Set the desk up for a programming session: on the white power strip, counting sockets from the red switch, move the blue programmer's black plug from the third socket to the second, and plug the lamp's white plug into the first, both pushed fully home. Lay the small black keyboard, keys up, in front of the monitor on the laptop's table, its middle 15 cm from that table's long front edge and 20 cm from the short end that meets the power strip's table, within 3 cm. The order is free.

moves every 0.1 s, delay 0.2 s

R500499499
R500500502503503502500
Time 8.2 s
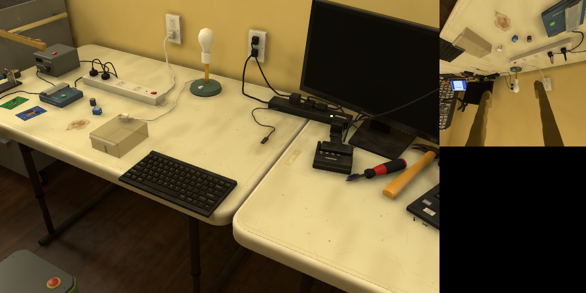C534 R360619565582547533453521586096e302484462

R501503506507508505493
R503507512511513509500
R505510517515518512493
R506512520518522514500
R506513522519524515495
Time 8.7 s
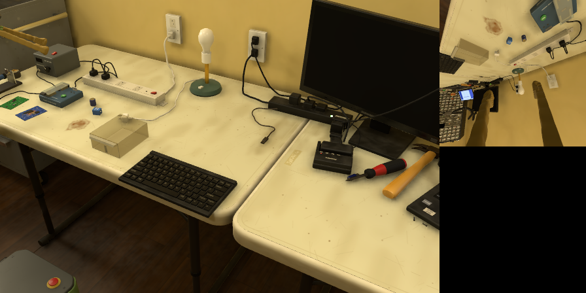C534 R362622569581551528465505594088e302484468

R507513521520524516500
R507513522520524516494
R506513522520524516500
R506513523520523516494
R506513522520523516500
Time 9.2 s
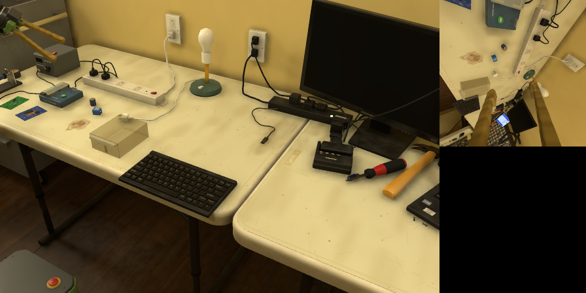C534 R366630582574566513514465593075e305486483

R506513522520523516495
R506513523520523516500
R506513523520523516495
R505513523520523516500
R505512523520524516495
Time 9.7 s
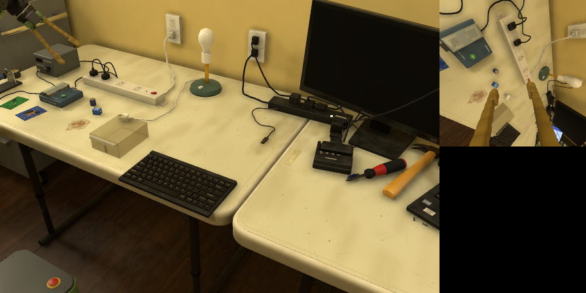C534 R370638595557581512563447556064e309488492

R506512524520524516500
R506513524520523516495
R506513523520523516500
R506512523520523516495
R506512525520523516500
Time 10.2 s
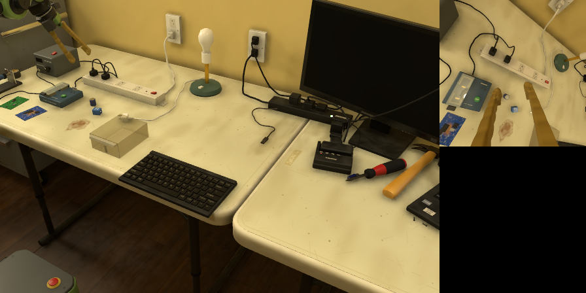C534 R374646609539589523592460500052e315491500

R507512525519523516496
R508518525517520514500
R510527525513515511500
R509529521508509507500
R507523514
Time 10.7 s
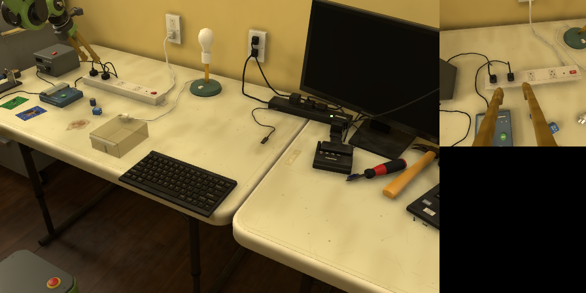C534 R379656623527588540588494453044e323497510

R504512507
R501504502
hold
hold
hold
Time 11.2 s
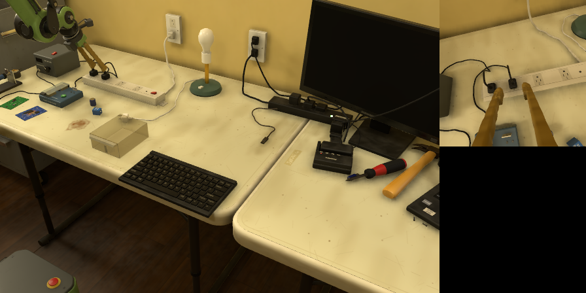C534 R382665628526587543586500448044e329504521

hold
hold
R499498499
R499497499
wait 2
R500500500501500500497
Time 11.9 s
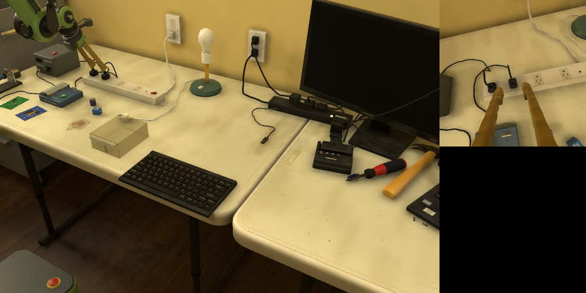C534 R381664628526587542586500448044e329504521

R502508502
R504516505
R504519507500500500494
R504518507500500500493
R504515507
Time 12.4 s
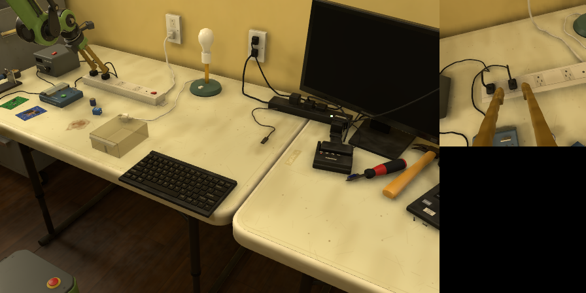C534 R382667629526586543586500448041e331506524

R503512506
R501505502
R500501500
hold
hold
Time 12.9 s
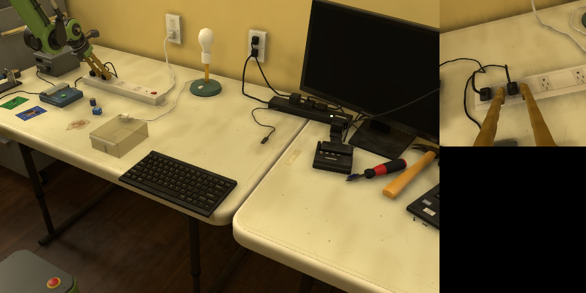C534 R384676633526586543586500448034e334512531

R500498500500500500466
hold
hold
hold
hold
hold
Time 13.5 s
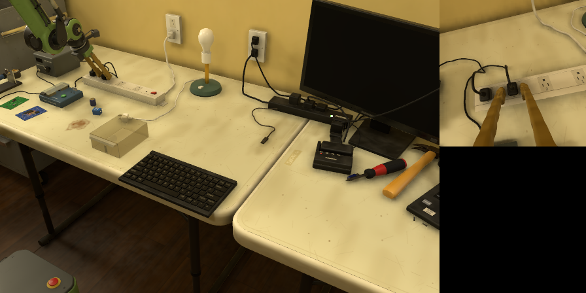C534 R385676633526586543586500448034e334512531

hold
hold
hold
hold
R499498499
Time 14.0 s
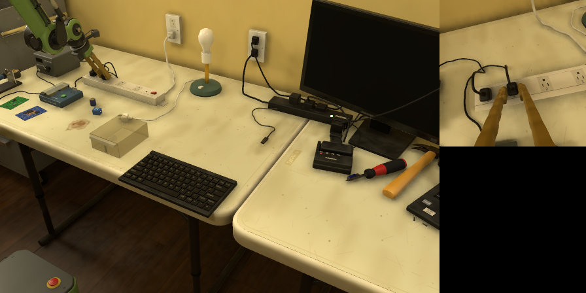C534 R385676633526586543586500448023e334512531

R499491499
R499483499
R499476499
R499477498
R500488499
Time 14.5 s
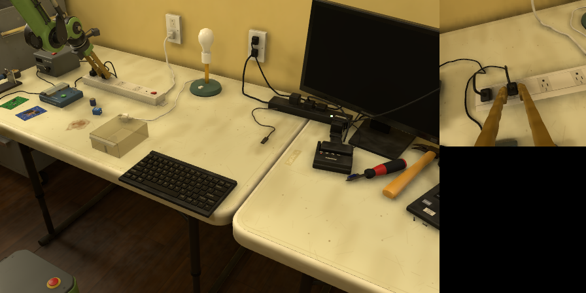C534 R385675633525587543586500448022e334511529

R500496500
hold
hold
R509499494
R519499488
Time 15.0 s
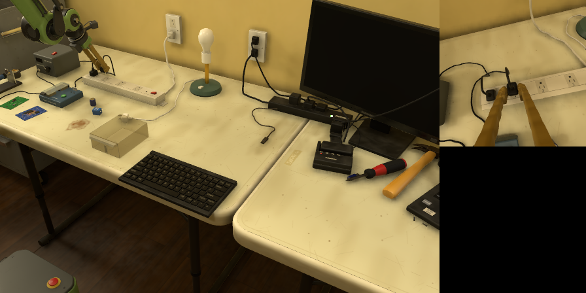C534 R385668633526586543586500448022e332507525

R528499482
R533500480
R530500482
R521499487
R510498493499501499500
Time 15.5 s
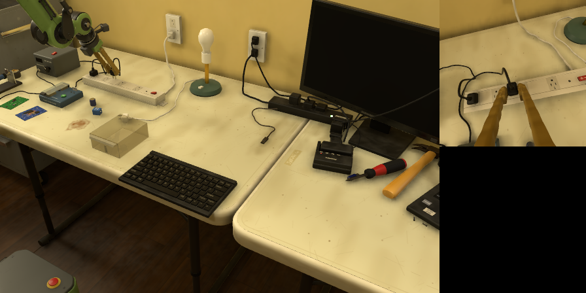C534 R398668625525586544586501449022e337507522

R503499497
hold
hold
R500501500501500500500
R500505500502500499500
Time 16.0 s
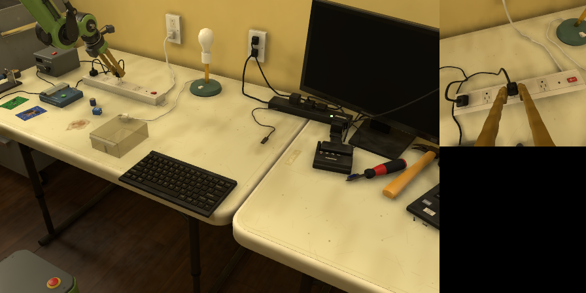C534 R402669622526587543585500448022e340507521

R500506500
R499504500
R499503500
R499502499
R500502499
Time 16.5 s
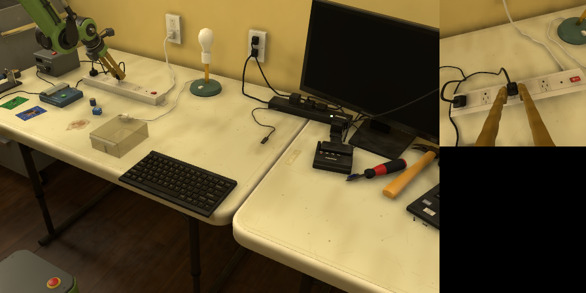C534 R402671623527586544585500448022e341509523

R500502499
hold
hold
hold
R500501499
R500503499
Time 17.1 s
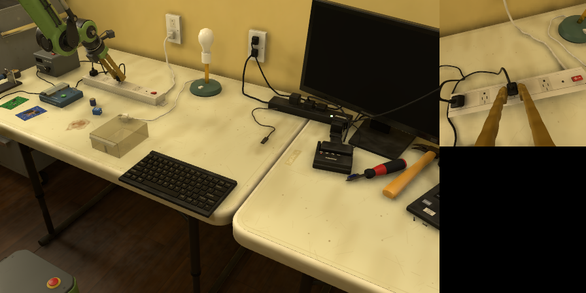C534 R402673623527586544585500448022e342510524

R500505499
R500506499
R500507500
R500507500
R500508500
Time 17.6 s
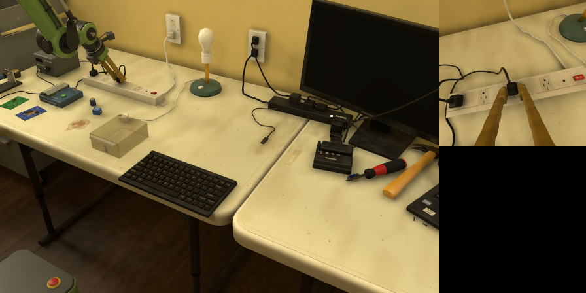C534 R402675623527585544585500448022e343511525

R501509500
R501508500
hold
hold
R500502500
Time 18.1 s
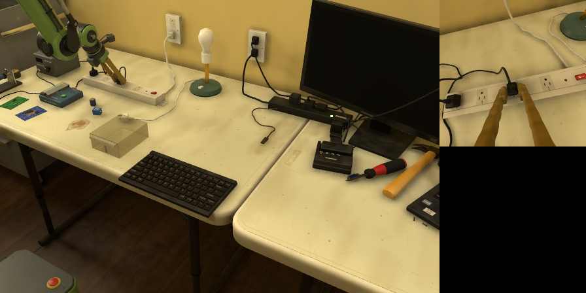C534 R402676623527585545585500448022e343512526

R500498499
R500497499
hold
hold
R499498499500500500518
hold
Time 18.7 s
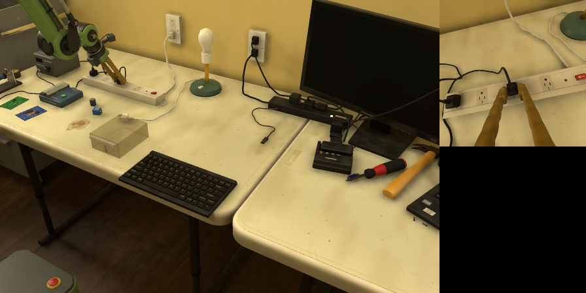C534 R402676623527586544585500448022e343512526

hold
R500499499
hold
hold
hold
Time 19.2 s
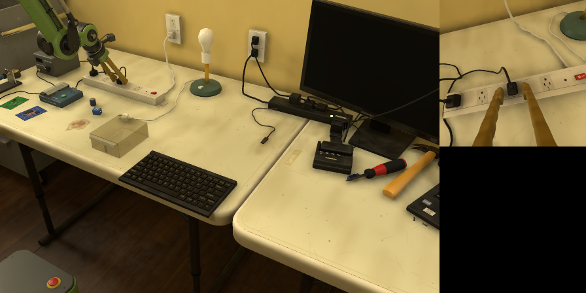C534 R402676623527586544585500448041e343512526

hold
R497489496
R495479491
R495470482499503503500
R498469474497507507500
R505478466494513513500
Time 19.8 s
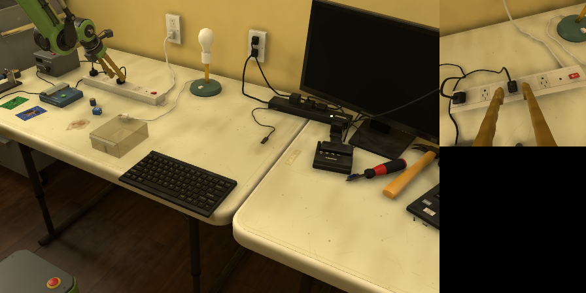C534 R401672621527586544585500448041e341509522

R512492462491518518500
R515501462489519521500
R515502462489520521503
R516503462489520521500
R515504462488520521500
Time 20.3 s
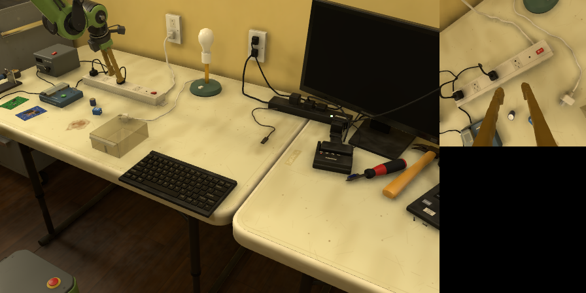C534 R405663601508597525564515424041e341501509

R515504462488520521500
R515503463489520521500
R515503462489520522500
R515503463488520521500
R515505465488519520500
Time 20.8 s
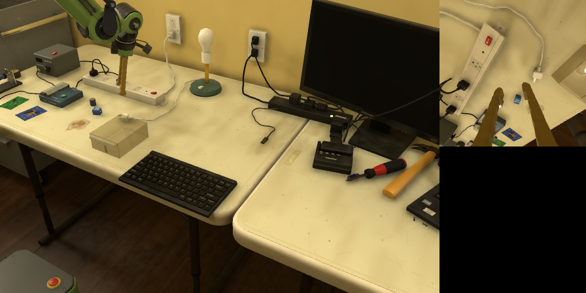C534 R413665580474596509524516404044e354506507

R513509468490517519500
R509515479494511512500
R503518491497504505500
R500511499
R501503499499500500500
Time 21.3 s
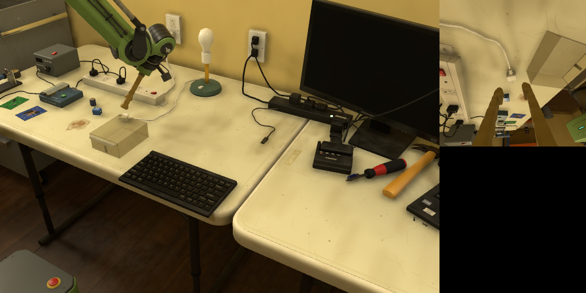C534 R419671565448585507492503400044e373517505

R499499499
hold
hold
hold
R498507500
R495515501500501500497
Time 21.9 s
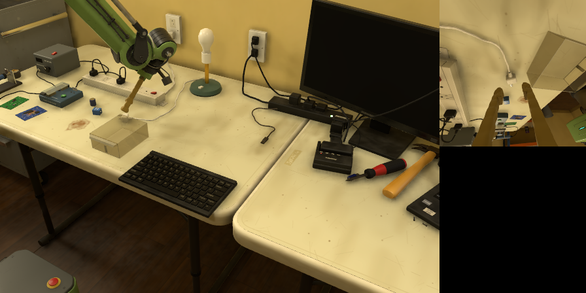C534 R419673565447585506492502400044e375519507

R495518501
R497518500
R499516499
R500512499
R500506499
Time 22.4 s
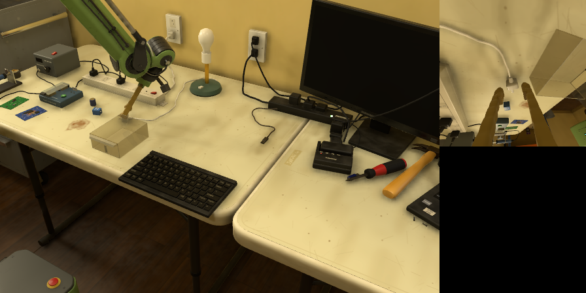C534 R417680566447585506491502400042e378524510

hold
hold
R499499499500500500460
hold
hold
hold
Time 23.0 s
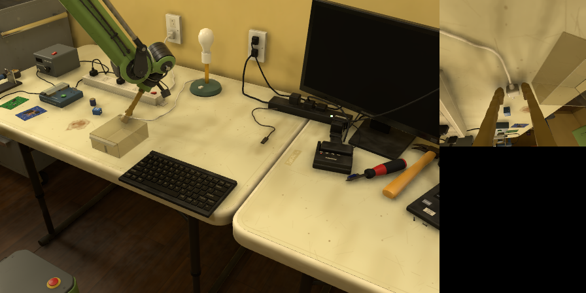C534 R417684566447585506491502400041e380526511

hold
hold
hold
hold
R500497499
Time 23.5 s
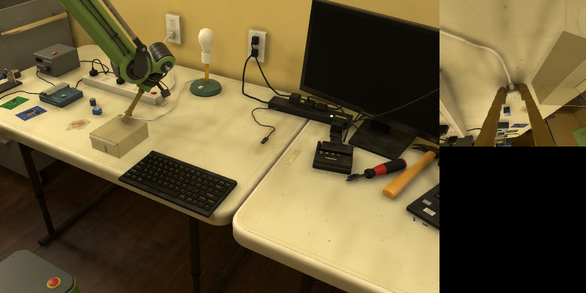C534 R417684566447585506491502400029e380526511

R500490499
R500482499
R500479499
R500482500
R499489500
